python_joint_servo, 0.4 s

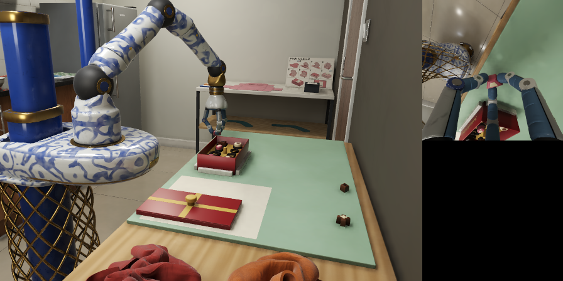R joints -67 45 -6 88 1 50 62, 308 452 58, 3 -6 -100, 100 0 3, 20, tips 0 -17 146, 15 9 147, -16 9 147. Torso joints 506. Base. Camera 673 -863 424, -27 92 -29, 96 29 2
arm.servo_j([-1.168, 0.781, -0.106, 1.536, 0.024, 0.870, 1.077])
arm.gripper.move(0.020)
arm.move_thumb(0.000, -0.017, 0.146)
arm.move_index(0.015, 0.009, 0.147)
arm.move_middle(-0.016, 0.009, 0.147)
torso.move(0.506)
base.move(0.000, 0.000, 0.000)

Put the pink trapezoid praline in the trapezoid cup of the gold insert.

arm.servo_j([-1.053, 0.605, -0.095, 1.733, -0.063, 0.839, 0.812])
arm.gripper.move(0.005)
arm.move_thumb(0.000, -0.015, 0.145)
arm.move_index(0.012, 0.007, 0.145)
arm.move_middle(-0.013, 0.008, 0.145)
